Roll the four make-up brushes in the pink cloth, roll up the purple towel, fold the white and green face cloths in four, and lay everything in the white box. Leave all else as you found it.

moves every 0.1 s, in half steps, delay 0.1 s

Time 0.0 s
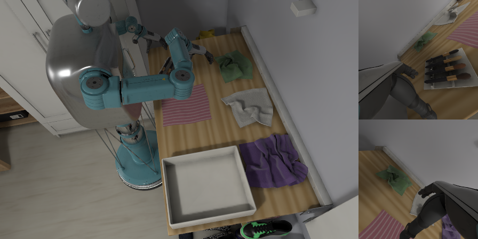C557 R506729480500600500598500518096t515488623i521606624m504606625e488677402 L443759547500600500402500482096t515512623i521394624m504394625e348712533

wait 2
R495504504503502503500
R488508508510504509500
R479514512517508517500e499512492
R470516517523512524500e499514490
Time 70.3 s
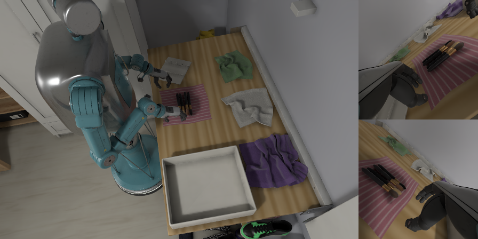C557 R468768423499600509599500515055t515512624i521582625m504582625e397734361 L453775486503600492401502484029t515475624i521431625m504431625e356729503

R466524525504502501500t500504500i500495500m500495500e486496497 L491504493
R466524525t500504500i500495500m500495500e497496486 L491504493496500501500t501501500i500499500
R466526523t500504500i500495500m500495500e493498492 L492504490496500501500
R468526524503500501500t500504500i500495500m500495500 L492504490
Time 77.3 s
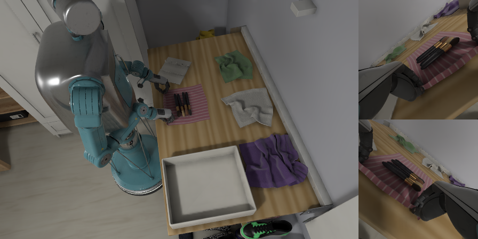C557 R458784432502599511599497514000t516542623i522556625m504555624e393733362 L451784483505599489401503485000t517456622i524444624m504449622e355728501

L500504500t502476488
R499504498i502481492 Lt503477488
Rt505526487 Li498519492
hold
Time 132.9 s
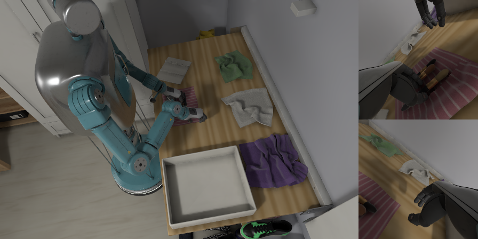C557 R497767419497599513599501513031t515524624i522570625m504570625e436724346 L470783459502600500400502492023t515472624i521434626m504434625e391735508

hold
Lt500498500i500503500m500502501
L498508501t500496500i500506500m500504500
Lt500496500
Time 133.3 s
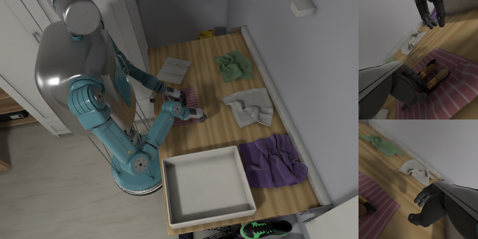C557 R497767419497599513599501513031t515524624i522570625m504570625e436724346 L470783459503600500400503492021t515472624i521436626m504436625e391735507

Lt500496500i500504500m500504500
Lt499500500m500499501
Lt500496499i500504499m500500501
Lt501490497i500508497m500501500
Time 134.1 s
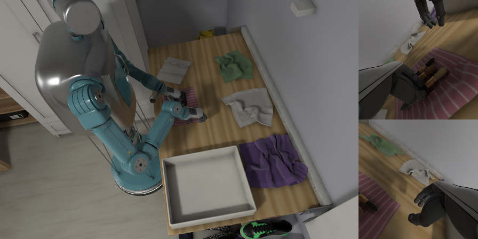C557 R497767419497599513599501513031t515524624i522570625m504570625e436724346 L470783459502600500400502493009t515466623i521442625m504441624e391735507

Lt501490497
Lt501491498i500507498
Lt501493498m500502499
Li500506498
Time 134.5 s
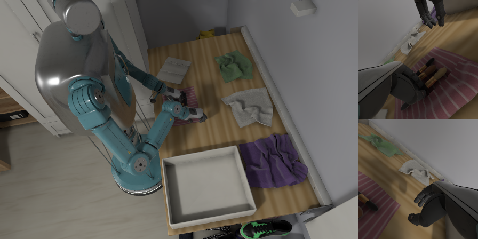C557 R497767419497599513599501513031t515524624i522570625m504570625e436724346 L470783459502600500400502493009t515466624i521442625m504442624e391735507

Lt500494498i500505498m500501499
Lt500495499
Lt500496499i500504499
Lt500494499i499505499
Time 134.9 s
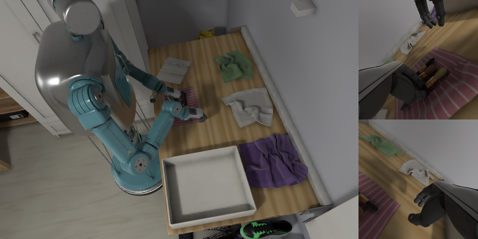C557 R497767419497599513599501513031t515524624i522570625m504570625e436724346 L470783459502600500400502493010t515466624i521442625m504441624e391735507

Lt501493498i499506498
Lm500502500
hold
L498498501t500494499
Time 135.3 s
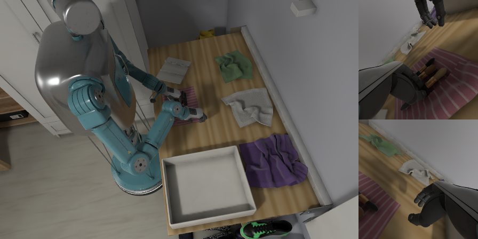C557 R497767419497599513599501513031t515524624i522570625m504570625e436724346 L470783459502600500400502493009t515466624i521442625m504442624e391735507

L498494501i500505499
L500488500t500495499e506498506
L503482501i500503499m500501499
L503482501t500497499m501500500
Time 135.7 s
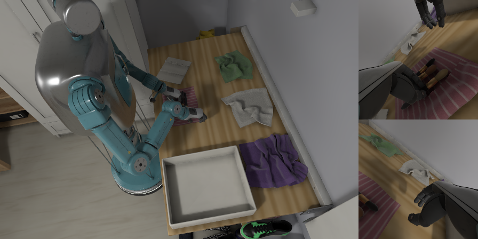C557 R497767419497599513599501513031t515524624i522570625m504570625e436724346 L470781459501600500400501493003t515463623i521446624m504443624e392734508

L504482501t500503501i500495501m500498501
L509484501
L511486502m500498501
hold
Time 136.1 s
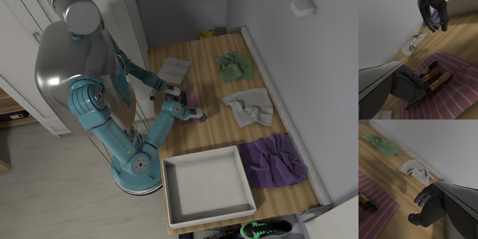C557 R497767419497599513599501513031t515524624i522570625m504570625e436724346 L471778459501600500400501493008t515465624i521442625m504441625e394734508

hold
L500500500t500501500
L502500499t500502500i500499500m500499500
L506498498t500503500i500497500m500497500
L509498495t500504500i500496500m500496500
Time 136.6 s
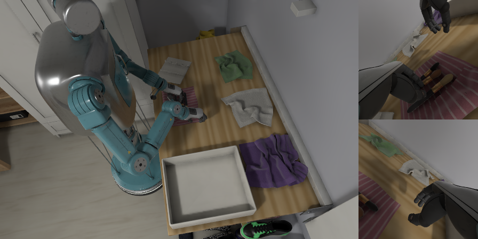C557 R497767419497599513599501513031t515524624i522570625m504570625e436724346 L472777459501600500400501493012t515467624i521440625m504440625e394734508

L511498494m500497500
L511498494t500504500i500496500m500496500
L513496495
L513498495t500504500i500495500m500495500
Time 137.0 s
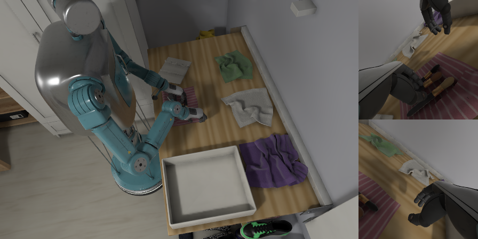C557 R497767419497599513599501513031t515524624i522570625m504570625e436724346 L475777458501600500400501493021t515471624i521435625m504435625e396734507

L513500495i500498500m500498500
L513500493t500505500i500495500m500496500
L514498493t500503500i500498500m500498500
L514500493t500505500i500495500m500495500
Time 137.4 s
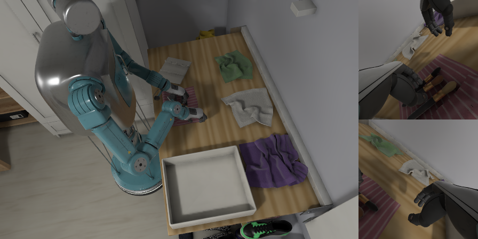C557 R497767419497599513599501513031t515524624i522570625m504570625e436724346 L477776457501600500400501493028t515475624i521432625m504432625e399734505

L517500494t501502500i500498500m500498500
L519502493t501505500i500495500m500495500
L519506493t500503500i500498500m500498500
L519508493t500505500i500495500m500495500
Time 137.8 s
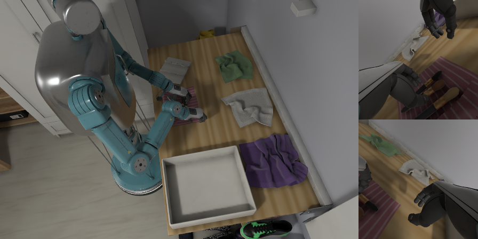C557 R497767419497599513599501513031t515524624i522570625m504570625e436724346 L481777455501600500400501493036t515479624i521427625m504427625e402734503

L517510494
L511512496
L506514498
L502518499
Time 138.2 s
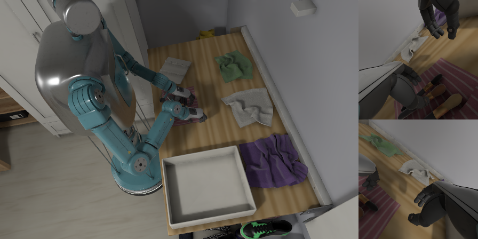C557 R497767419497599513599501513031t515524624i522570625m504570625e436724346 L484780454501600500400501493044t515482624i521423625m504423625e404734501

L500518500
L499518498
L499514498
L500508500
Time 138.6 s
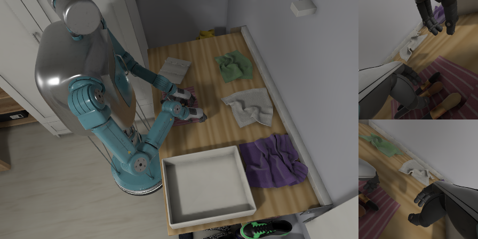C557 R497767419497599513599501513031t515524624i522570625m504570625e436724346 L484783454501600500400501493044t515483624i521423625m504423625e403734501

hold
hold
hold
hold
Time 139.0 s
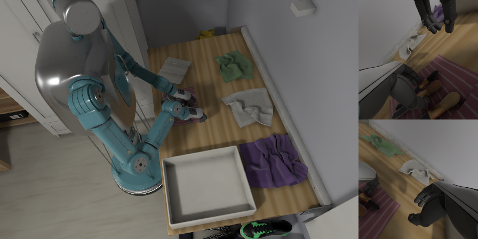C557 R497767419497599513599501513031t515524624i522570625m504570625e436724346 L484783454501600500400501493044t515483624i521423625m504423625e403734501

hold
Lt500499500i500502500m500502500
L502500499t500495500i500503500m500501500
L503500501t500497500i500502500m500502500
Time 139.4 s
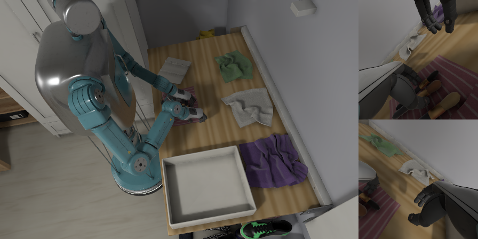C557 R497767419497599513599501513031t515524624i522570625m504570625e436724346 L484783454501600500400501493043t515482624i521424625m504424625e403734501

L504500501i500501500
Lt500494499i500505499m500503499
L502500499t500496500i500505500m500504500
L503500501m500505500
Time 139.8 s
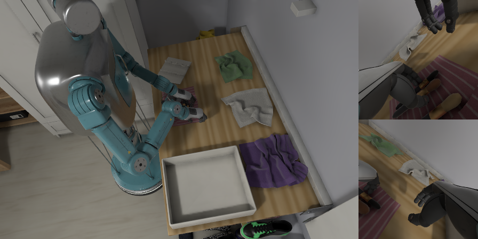C557 R497767419497599513599501513031t515524624i522570625m504570625e436724346 L485783454501600500400501493035t515477624i521428625m504426625e404734501

Li500502501
L502500499t500498500i500502500m500501500
Lt500499500i500501500m500501500
Lt500496499i500504499m500501500
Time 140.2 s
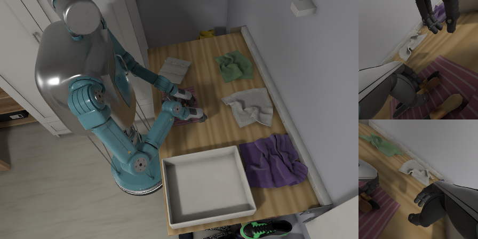C557 R497767419497599513599501513031t515524624i522570625m504570625e436724346 L485783454501600500400501493030t515476624i521431626m504430625e404734501

Lt500499500i501500500
hold
Lt500500501
hold
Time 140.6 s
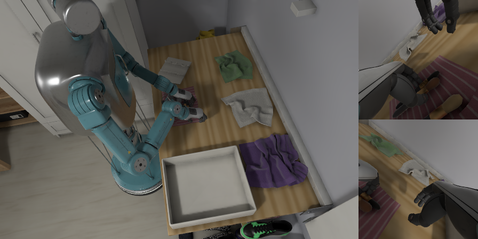C557 R497767419497599513599501513031t515524624i522570625m504570625e436724346 L485783454501600500400501493030t515475624i522431626m504431625e404734501

Li499500500
Lt500503500i499497500m500497500
Lt500504499
hold
Lt500501500
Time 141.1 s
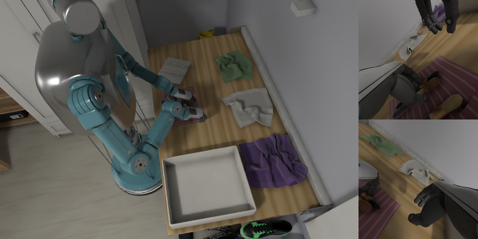C557 R497767419497599513599501513031t515524624i522570625m504570625e436724346 L485783454501600500400501493035t515478624i521428626m504428625e404734501

hold
hold
L500494500
L501488502
L501484502499500498500
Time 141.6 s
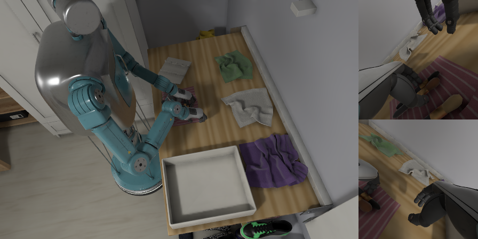C557 R497767419497599513599501513031t515524624i522570625m504570625e436724346 L485782454501600500400501493036t515479625i521428626m504428625e404734501

L499482503
L496484501
L494486502t500499500i500501500m500501500
L491490503502502499500
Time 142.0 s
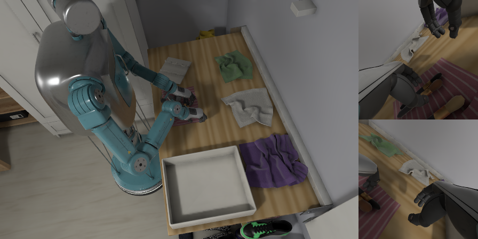C557 R497767419497599513599501513031t515524624i522570625m504570625e436724346 L485779455502600500400502493035t515478625i521428626m504428625e403734502

L485490505501502497500t500497500i500503500m500503500
L479492507t500495499m500501500e485500518
L477494506501502497500t500497500i500503500m500502500
L477496506501502496500t500497500
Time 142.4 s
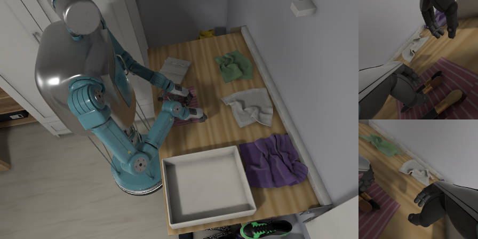C557 R497767419497599513599501513031t515524624i522570625m504570625e436724346 L480777456504600501400504494029t515474624i521431626m504430625e400734505

L477498508t500494499i500504499m500502500
L479500507499502496500t500499500i500502500m500501500
L481502507m500502500
L481506507501502497500
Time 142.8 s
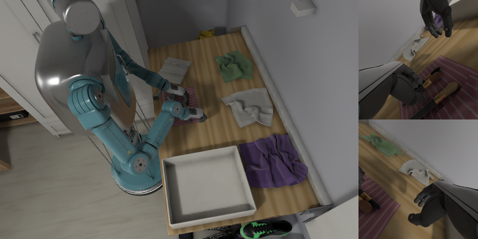C557 R497767419497599513599501513031t515524624i522570625m504570625e436724346 L476777458507600500400507495024t515472624i521434625m504432625e396734508

L481506507t500501500m500502500
L481508507501500497500
L481512507i500501500m500499500
L487510505499500498500t500499500m500501500
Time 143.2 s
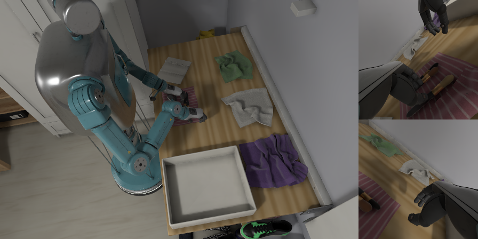C557 R497767419497599513599501513031t515524624i522570625m504570625e436724346 L473779459508600501400508496024t515473624i521434626m504433625e392734509

L491508503499502498500
L494504502
hold
hold
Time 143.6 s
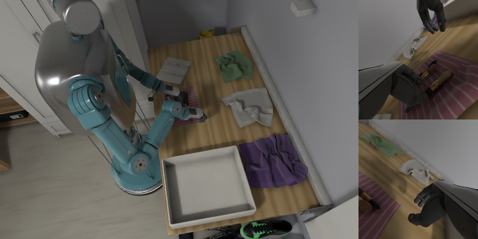C557 R497767419497599513599501513031t515524624i522570625m504570625e436724346 L471780459509600500400509497022t515472624i521434626m504434625e390734511

hold
L500502500
L500506500
L500510500500498500500
L500514500
L500514500
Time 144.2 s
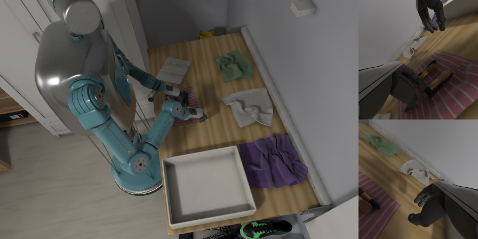C557 R497767419497599513599501513031t515524624i522570625m504570625e436724346 L471782459509600500401509496022t515472624i521434626m504434625e390734510

L499514498
L499512498
L500510500
hold
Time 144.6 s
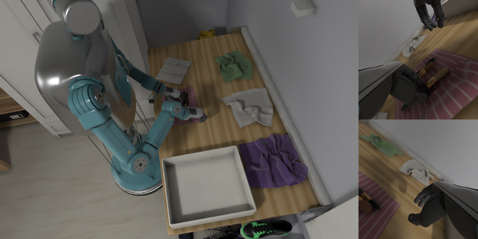C557 R497767419497599513599501513031t515524624i522570625m504570625e436724346 L471783459509600500401509496022t515472624i521434626m504434625e390734509

hold
hold
Lt500498500i500503500m500502500
Lt500496500i500506500m500505500
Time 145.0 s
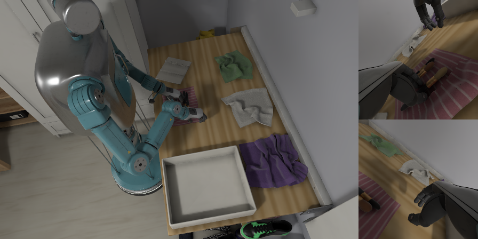C557 R497767419497599513599501513031t515524624i522570625m504570625e436724346 L471783459509600500401509496022t515472624i521435626m504434625e390734509

hold
Lt500495500i500505500m500505500
Lt500495500
Lt501497500i500501500m499500500
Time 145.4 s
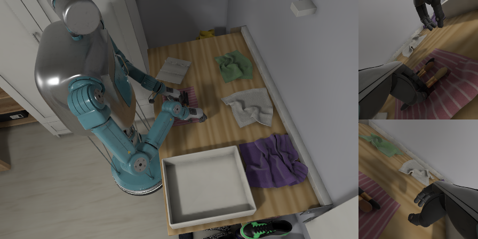C557 R497767419497599513599501513031t515524624i522570625m504570625e436724346 L471783459509600500400509496014t515469625i521441626m504440625e390734509

Lt501493498i500506498m500502499
Lt501488496i500510497m500504498
Lt502486495i500511496m500505498
Lt501487496m500504499
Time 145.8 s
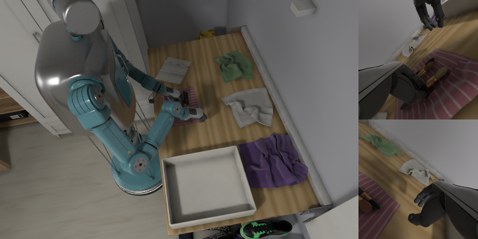C557 R497767419497599513599501513031t515524624i522570625m504570625e436724346 L471784459509600500401509496010t515467624i521442625m504441625e390734509

Li499509497
Li499509497
hold
Lt501488497
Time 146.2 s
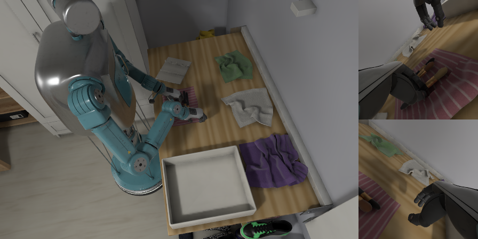C557 R497767419497599513599501513031t515524624i522570625m504570625e436724346 L471784459509600500401509496010t515467624i521443625m504442625e390734509

Lt501489497i499508497
hold
L498502501t501490497m500503499
L498498501t501491498i500507498
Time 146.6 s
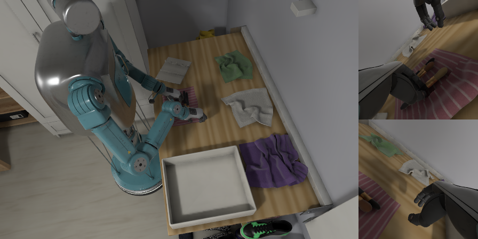C557 R497767419497599513599501513031t515524624i522570625m504570625e436724346 L471784459509600500401509496010t515467624i521442625m504442625e390734509

L500492500
L500484500
L503480501t501492498i500506498m501502499
L505482502t501493498i500505498
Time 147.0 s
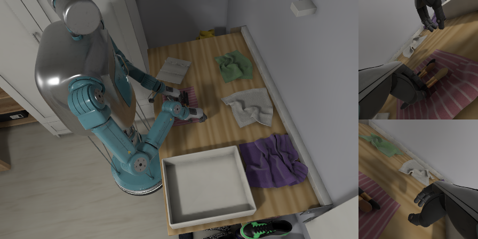C557 R497767419497599513599501513031t515524624i522570625m504570625e436724346 L471781459509600500401509496010t515468624i521443626m504442625e390734510

L510482503t501494499i500504499m500501500
L513484502t501495499e518500504
L518488502
L518492502501500502500t501496499i499504499
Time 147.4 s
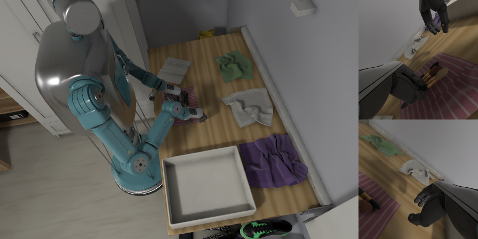C557 R497767419497599513599501513031t515524624i522570625m504570625e436724346 L474778460509600500401509496011t515468625i522442626m504441626e393734510

L518494504t501497499i499503499m500501499
L518496502499498504500
L518498502500498506500t500497499i500502499
L520498503501498508500
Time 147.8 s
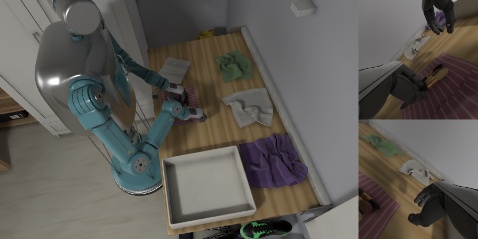C557 R497767419497599513599501513031t515524624i522570625m504570625e436724346 L477777460506600501400506495012t515469625i521442626m504442625e396734509

L520498503500500506500t501495499i500503499
L518498502498500507500t501493498i500505498
L511500502t501492498m500502499
L504500501
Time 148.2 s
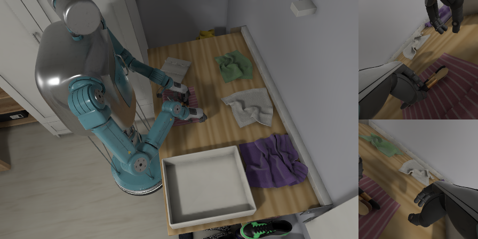C557 R497767419497599513599501513031t515524624i522570625m504570625e436724346 L481777461501600500400501495011t515468624i521442625m504441625e401734508

Lt501492498i499506498
Lt501491497m500503499
Lt501490497i499507498
hold
